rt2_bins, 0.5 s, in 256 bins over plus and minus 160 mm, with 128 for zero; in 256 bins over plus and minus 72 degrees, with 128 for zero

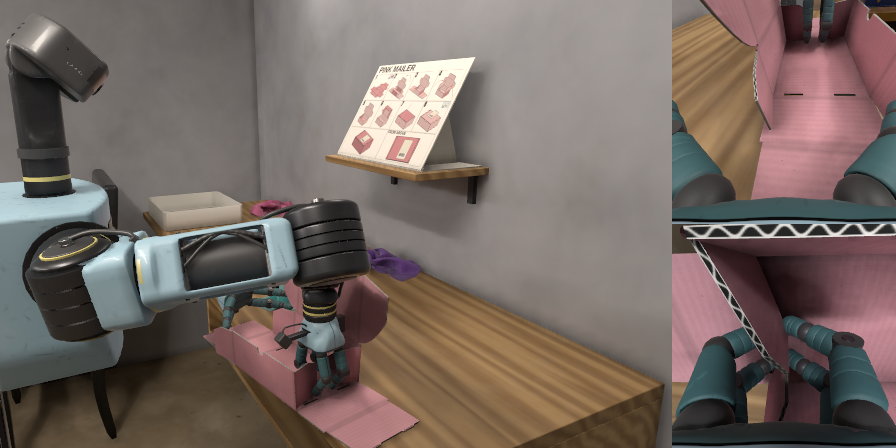R 443 -83 14, 1 -1 -100, -17 98 -1, 0, tips 18 -8 128, 19 6 128, -19 6 128, -19 -8 128. L 434 183 43, 31 -89 -33, -95 -29 -11, 112, tips 18 92 115, 19 -94 113, -19 -93 114, -19 95 113. Base. Camera 42 -861 528, 47 85 -24, 87 -49 0

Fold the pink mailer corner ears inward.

0 128 128 128 128 128 128 255 128 128 128 128 128 128 128 128 128 128 128 128 106 132 124 144 138 123 0 128 128 128 128 128 128 128 128 128 128 128 128 128 128 128
